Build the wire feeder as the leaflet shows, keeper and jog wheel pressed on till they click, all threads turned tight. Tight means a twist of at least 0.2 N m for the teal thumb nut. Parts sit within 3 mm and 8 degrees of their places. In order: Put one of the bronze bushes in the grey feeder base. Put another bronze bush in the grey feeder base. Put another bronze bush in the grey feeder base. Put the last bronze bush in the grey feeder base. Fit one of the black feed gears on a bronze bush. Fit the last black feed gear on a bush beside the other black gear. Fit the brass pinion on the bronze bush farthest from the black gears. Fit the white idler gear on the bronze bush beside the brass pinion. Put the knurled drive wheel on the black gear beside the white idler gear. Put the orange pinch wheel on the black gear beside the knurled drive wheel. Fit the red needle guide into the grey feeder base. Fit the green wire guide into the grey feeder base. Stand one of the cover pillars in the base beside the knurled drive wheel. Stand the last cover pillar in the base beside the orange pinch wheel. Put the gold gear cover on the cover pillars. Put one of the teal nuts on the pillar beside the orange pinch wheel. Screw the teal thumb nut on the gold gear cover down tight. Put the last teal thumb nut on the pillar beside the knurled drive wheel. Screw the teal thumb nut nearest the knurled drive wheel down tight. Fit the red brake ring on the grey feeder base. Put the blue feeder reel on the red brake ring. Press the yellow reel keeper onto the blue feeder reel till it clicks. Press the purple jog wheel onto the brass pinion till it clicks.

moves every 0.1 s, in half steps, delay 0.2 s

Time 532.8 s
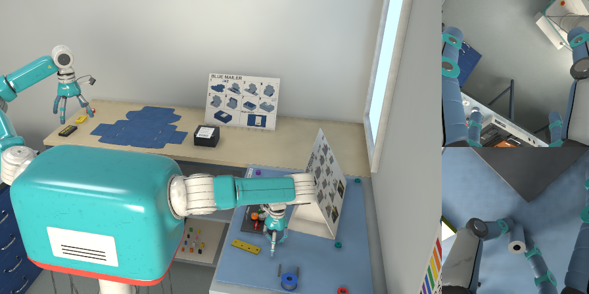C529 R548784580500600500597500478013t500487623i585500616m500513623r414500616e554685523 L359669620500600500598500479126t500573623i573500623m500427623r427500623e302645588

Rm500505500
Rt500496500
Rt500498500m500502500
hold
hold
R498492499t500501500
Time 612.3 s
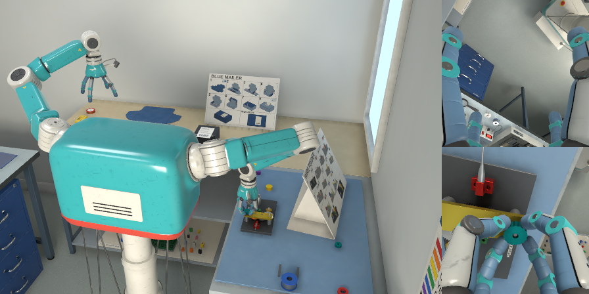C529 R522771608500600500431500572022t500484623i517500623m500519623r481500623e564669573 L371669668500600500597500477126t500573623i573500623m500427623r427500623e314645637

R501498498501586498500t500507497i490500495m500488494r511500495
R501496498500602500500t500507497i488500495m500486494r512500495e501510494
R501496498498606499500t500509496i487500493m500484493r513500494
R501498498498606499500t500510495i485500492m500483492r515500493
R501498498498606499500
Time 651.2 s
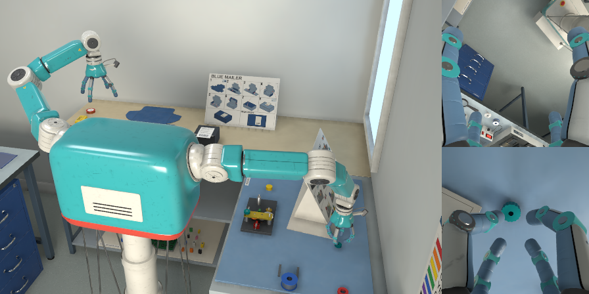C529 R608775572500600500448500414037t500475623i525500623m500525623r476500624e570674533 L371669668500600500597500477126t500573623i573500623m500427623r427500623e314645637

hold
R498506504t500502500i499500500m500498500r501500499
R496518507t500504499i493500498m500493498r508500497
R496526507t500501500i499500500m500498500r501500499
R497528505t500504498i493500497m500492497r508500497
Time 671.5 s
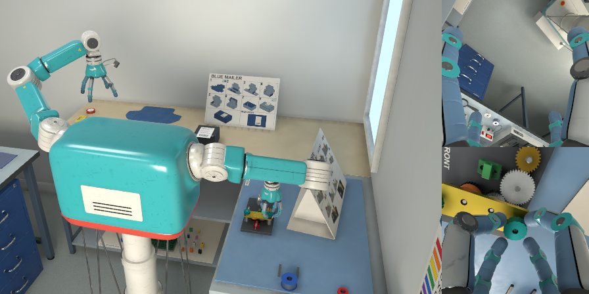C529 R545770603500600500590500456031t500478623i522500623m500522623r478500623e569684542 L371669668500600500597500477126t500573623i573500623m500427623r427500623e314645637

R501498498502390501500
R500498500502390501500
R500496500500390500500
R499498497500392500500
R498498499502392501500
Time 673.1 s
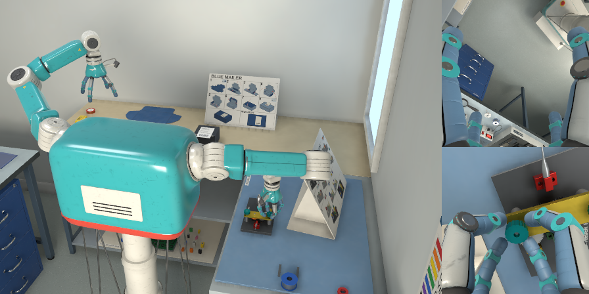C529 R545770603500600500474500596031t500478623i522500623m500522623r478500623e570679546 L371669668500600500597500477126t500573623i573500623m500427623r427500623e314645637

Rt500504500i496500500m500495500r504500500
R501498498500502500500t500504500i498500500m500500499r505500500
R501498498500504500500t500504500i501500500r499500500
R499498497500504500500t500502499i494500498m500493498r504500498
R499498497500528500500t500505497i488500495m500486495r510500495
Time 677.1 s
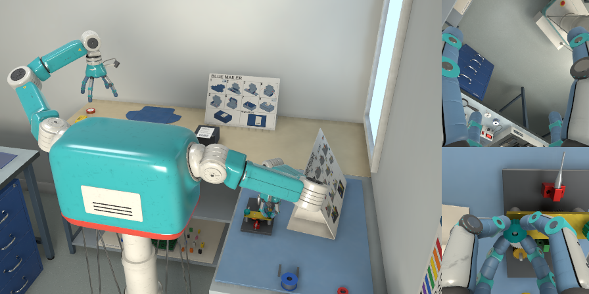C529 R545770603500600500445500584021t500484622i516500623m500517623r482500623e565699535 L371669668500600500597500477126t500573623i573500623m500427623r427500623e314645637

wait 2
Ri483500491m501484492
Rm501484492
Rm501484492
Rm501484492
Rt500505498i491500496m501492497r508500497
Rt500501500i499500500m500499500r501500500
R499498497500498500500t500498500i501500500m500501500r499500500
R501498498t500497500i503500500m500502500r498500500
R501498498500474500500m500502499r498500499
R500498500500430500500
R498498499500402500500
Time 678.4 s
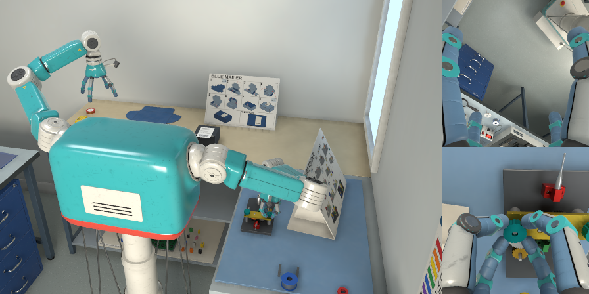C529 R545770603500600500433500574027t500480623i519500623m500520623r480500623e565698536 L371669668500600500597500477126t500573623i573500623m500427623r427500623e314645637

R501498498500392500500i503500500m500502500
R501496498502392501500t500499500
R501496498502390501500t500498500r499500501
R499498497502390501500
R498498499500390500500
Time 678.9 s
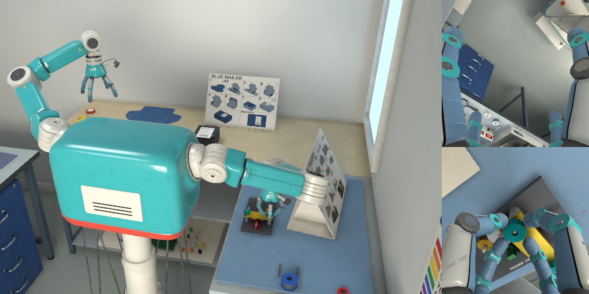C529 R545770603500600500400500491029t500479623i522500623m500522623r479500623e567693538 L371669668500600500597500477126t500573623i573500623m500427623r427500623e314645637

R500498500500392500500
R501496498502390501500
R501498498502390501500
R499498497500392500500
R501496498500392500500
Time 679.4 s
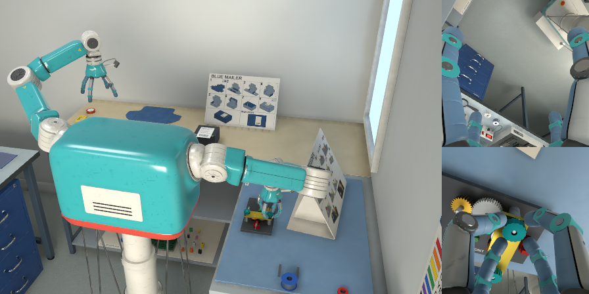C529 R545770603500600500458500409031t500478623i522500623m500522623r478500623e568689540 L371669668500600500597500477126t500573623i573500623m500427623r427500623e314645637

R500496500502390501500
R498498499502390501500
R499498497500390500500
R501498498500392500500
R501498498502390501500
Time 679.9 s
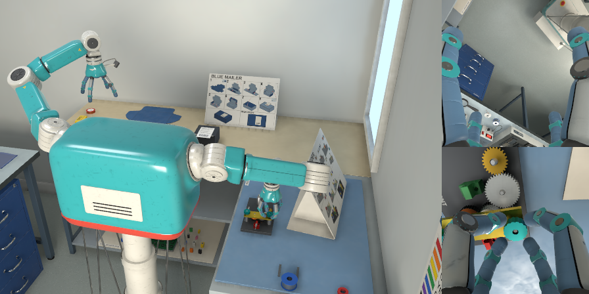C529 R545770603500600500564500423031t500478623i522500623m500522623r478500623e569686541 L371669668500600500597500477126t500573623i573500623m500427623r427500623e314645637

R500496500502390501500
R499498497499390502500
R498498499499390502500
R500498500502390501500
R501498498502390501500
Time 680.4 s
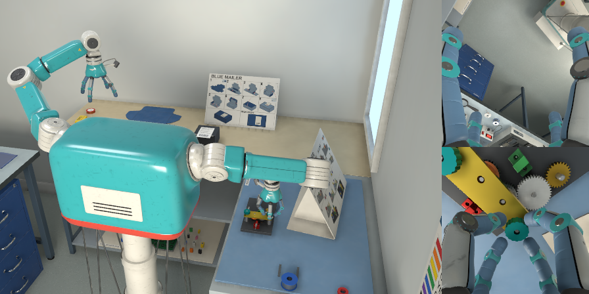C529 R544770603500600500600500507031t500478623i522500623m500522623r478500623e569684543 L371669668500600500597500477126t500573623i573500623m500427623r427500623e314645637

R501496498500392500500e502486510
R499496497500392500500
R500498500502390501500
R500498500502392501500
R499498497500392500500
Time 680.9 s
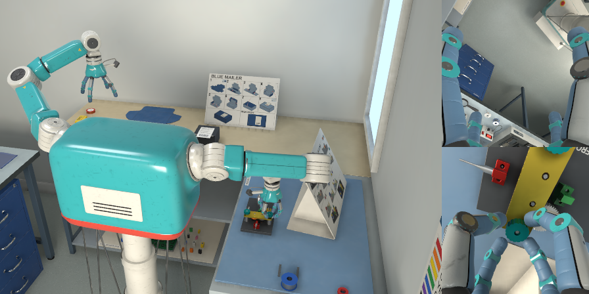C529 R545770603500600500544500590031t500478623i522500623m500522623r478500623e569681545 L371669668500600500597500477126t500573623i573500623m500427623r427500623e314645637

R499498497500406500500
R500498500500436500500
R501500498500466500500
hold
R498498499500498500500
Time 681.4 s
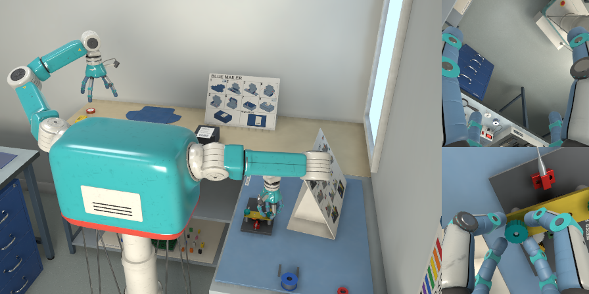C529 R545770603500600500475500597031t500478623i522500623m500522623r478500623e569680546 L371669668500600500597500477126t500573623i573500623m500427623r427500623e314645637

R498496499
hold
Rt500504501i495500500m500495500r505500500
hold
R501498498500502500500t500504500i495500500m500495500r506500500
Rt500506500i494500500m500500499r501500500
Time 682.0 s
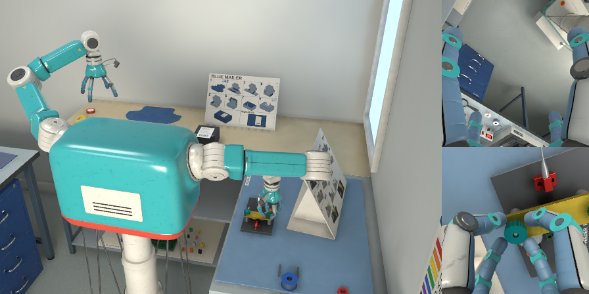C529 R545770603500600500474500597026t500481623i519500623m500520623r480500624e569680546 L371669668500600500597500477126t500573623i573500623m500427623r427500623e314645637

R499498497500504500500t500503499i496500498m500495498r505500498
R499498497500504500500t500506497i490500495m500489495r511500495
R500498500500528500500t500507496i489500494m500486494r514500493
R500498500500568500500
R501498498500594500500
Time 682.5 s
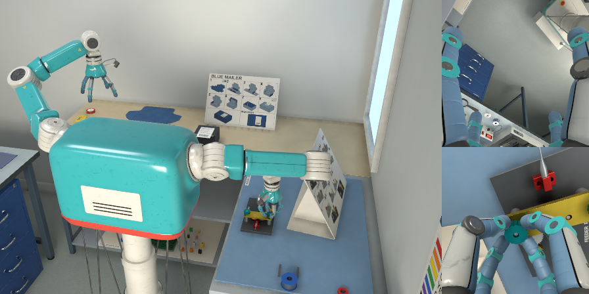C529 R545770603500600500479500598022t500484623i516500623m500519623r482500623e569680545 L371669668500600500597500477126t500573623i573500623m500427623r427500623e314645637

R501496498500602500500
R501496498498604499500i489500494m500486494
R501498498498606499500t500508496i487500493m500485493r514500493
R501496498499606497500t500509495i485501492m500483492r516501492
R502496496499606497500
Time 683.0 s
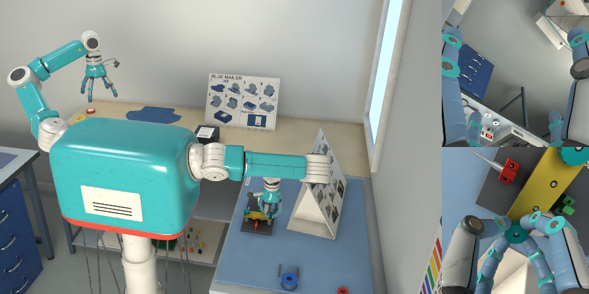C529 R544770603499600500563501578021t500484623i517500623m500519623r482500623e569682544 L371669668500600500597500477126t500573623i573500623m500427623r427500623e314645637

R502496496500602500500t500509495r516501492e499502497
R502496496500602500500i484501492r516501492
R502496496498606499500i484501492r516501492
R503496495498604499500
R501496494498604499500
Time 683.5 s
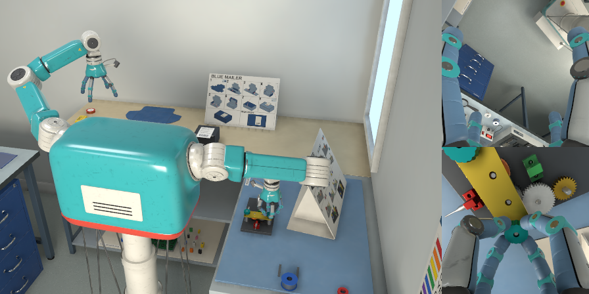C529 R544770604500600500599500489021t500484622i516500623m500518623r483500623e569684543 L371669668500600500597500477126t500573623i573500623m500427623r427500623e314645637

R501496494498606499500
R501496494498604499500
R501496494499604497500
R498496495499604497500
R498496495500602500500
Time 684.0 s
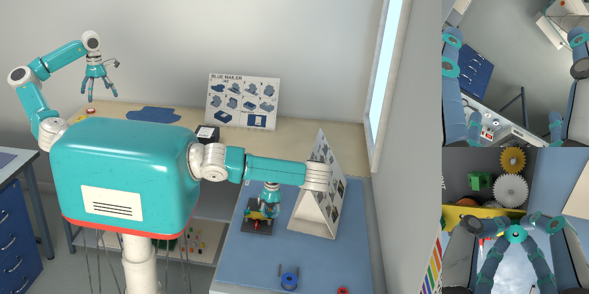C529 R545770604500600500545500411021t500484623i516500623m500518623r483500623e568687541 L371669669500600500597500477126t500573623i573500623m500427623r427500623e314645637

R498496495500602500500
R498496495498604499500e499506497
R498496495498604499500
R498496495500604500500
R497496496500604500500
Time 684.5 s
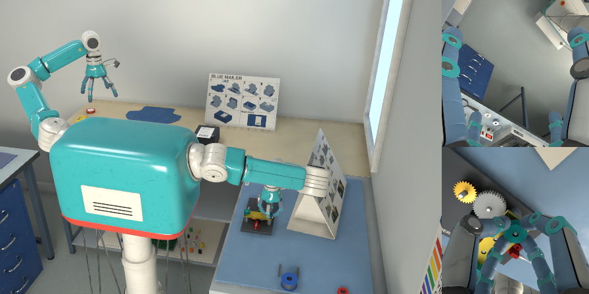C529 R545770604500600500451500413021t500484623i516500623m500518623r483500623e568690540 L371669668500600500597500477126t500573623i573500623m500427623r427500623e314645637

R497496496500604500500
R497496496500604500500
R497496496498604499500
R496496498499604502500
R496496498500604500500
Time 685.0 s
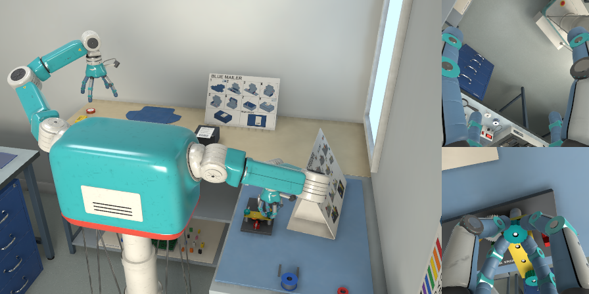C529 R545771603500600500400500493021t500484622i516500623m500518623r482500623e567694537 L371669668500600500597500477126t500573623i573500623m500427623r427500623e314645637

R496494498500604500500
R498496499500604500500
R498496499500580500500
R498494499500538500500t500509496i488500494m500487494r514500494
Rt500507497i490500495m500489495r511500495
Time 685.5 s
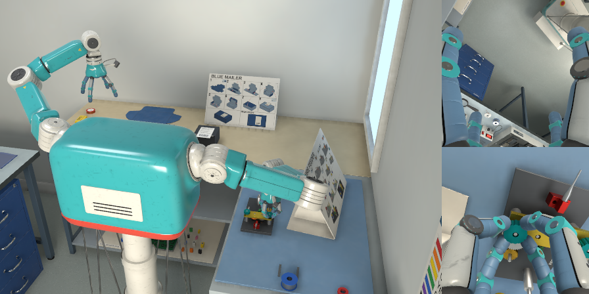C529 R545771603500600500438500578021t500484622i516500623m500518623r482500623e565700535 L371669668500600500597500477126t500573623i573500623m500427623r427500623e314645637

hold
R498496499500500500500r512500495
Rt500504499i495500498m500494498r506500498
Rt500501500i499500500m500499500r501500500
R498496499500498500500t500499500i501500500m500501500r499500500
Rt500497500i503500500m500503500r498500500
R500496500500474500500t500497499i503500499m500503499r497500499
R500496500500430500500
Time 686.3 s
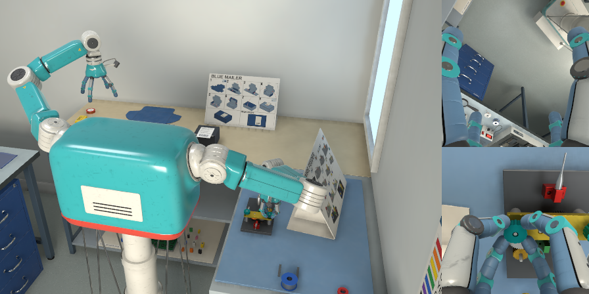C529 R545770603500600500445500583024t500482623i518500623m500520624r480500624e565700535 L371669668500600500597500477126t500573623i573500623m500427623r427500623e314645637

R501498498500402500500i503500500
R499500497502392501500t500498500
R499498497502390501500e508474511
R499498497500390500500
R501496498500392500500
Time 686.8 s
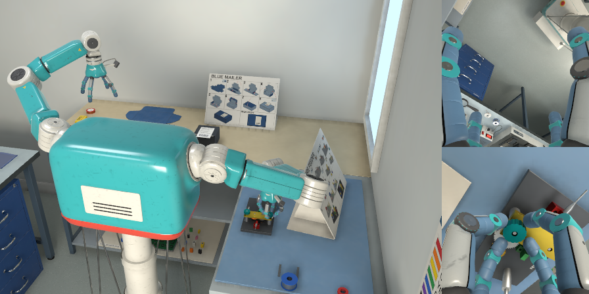C529 R545770603500600500402500522030t500479623i521500623m500522623r478500623e567695537 L371669668500600500597500477126t500573623i573500623m500427623r427500623e314645637

R501498498500390500500
R501498498502390501500
R500496500502390501500
R498496499500390500500
R499498497500390500500
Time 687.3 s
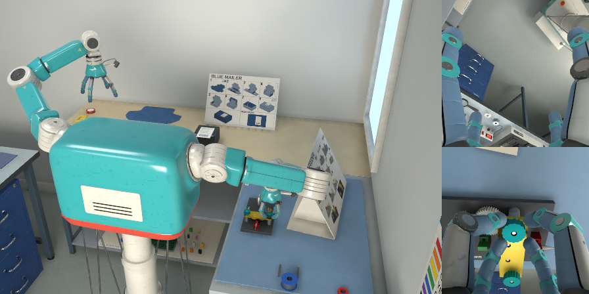C529 R545770603500600500432500427031t500478623i521500623m500522623r478500623e568690539 L371669668500600500597500477126t500573623i573500623m500427623r427500623e314645637

R501498498500392500500
R500498500502392501500
R498498499501390503500
R499498497500390500500
R501496498500392500500
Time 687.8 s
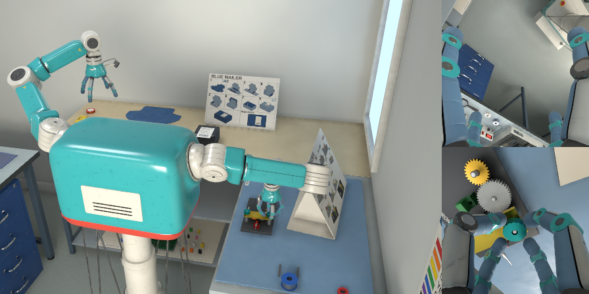C529 R544770603500600500529500404031t500478623i521500623m500522623r478500623e569687541 L371669668500600500597500477126t500573623i573500623m500427623r427500623e314645637

R501496498500392500500
R501498498502390501500
R498498499502390501500
R498498499500390500500
R501498498500392500500
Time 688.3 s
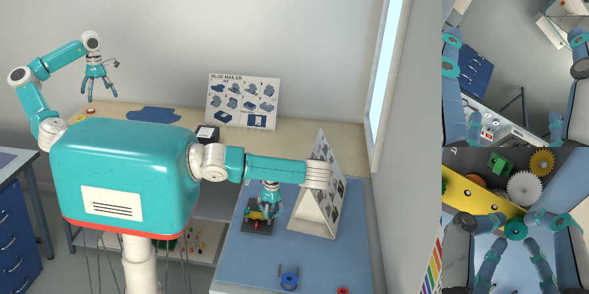C529 R545770603500600500597500476031t500478623i521500623m500522623r478500623e569684543 L371669668500600500597500477126t500573623i573500623m500427623r427500623e314645637

R501498498499390502500
R500496500499390502500
R500496500502390501500
R501498498502390501500
R499498497500392500500e501486512
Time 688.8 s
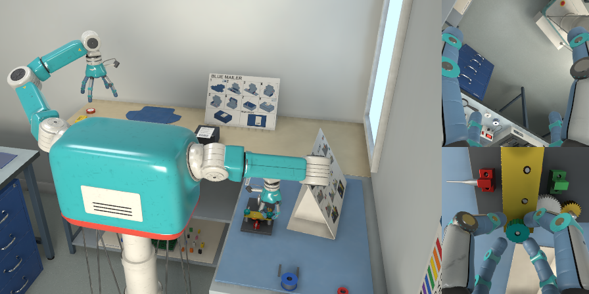C529 R545770603500600500562500579031t500478623i521500623m500522623r478500623e569682544 L371669668500600500597500477126t500573623i573500623m500427623r427500623e314645637

R498498499500392500500
R500498500502406501500
R501500498500436500500
R501498498500466500500
hold
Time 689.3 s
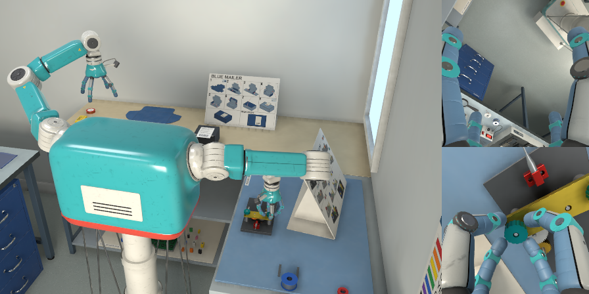C529 R545770603500600500483500599031t500478623i521500623m500522623r478500623e569679546 L371669668500600500597500477126t500573623i573500623m500427623r427500623e314645637

hold
hold
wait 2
R499500497
hold
hold
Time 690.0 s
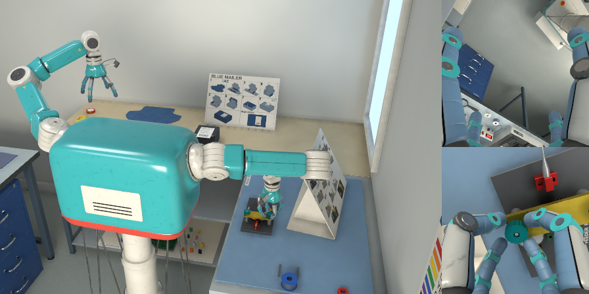C529 R545771603500600500474500597031t500478623i521500623m500522623r478500623e569679546 L371669668500600500597500477126t500573623i573500623m500427623r427500623e314645637

hold
Rt500504500i496500500m500493500r505500500
Rm500491500
R500498500500502500500t500504500i496500500m500498500r505500500
R501498498t500504500i496500500m500502499r505500500
R499498497500504500500t500504500i496500500m500503499r500500499
R499498497500512500500t500504501i501500500
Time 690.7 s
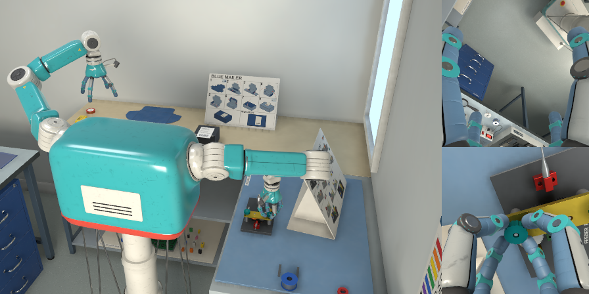C529 R545771603500600500475500597024t500483623i518500623m500520623r482500624e569679546 L371669668500600500597500477126t500573623i573500623m500427623r427500623e314645637

R501498498500548500500t500509495i485500492m500483493r517500491
R500498500500588500500t500518488i471500480m500469482r532500480
R500496500500606500500t500525480i462500468m500461470r539500469
R500496500500608500500t500524482i463500469m500462471r537500471
R500496500499608497500i463500470
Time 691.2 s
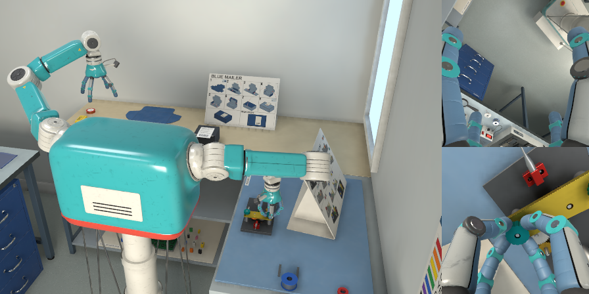C529 R545771603500600500521500598019t500486622i517500622m500519622r484500622e569681545 L371669668500600500597500477126t500573623i573500623m500427623r427500623e314645637

R502494501499608497500t500522484
R504494500500610500500
R504494500500610500500
R505494498499608497500
R506496497499610497500
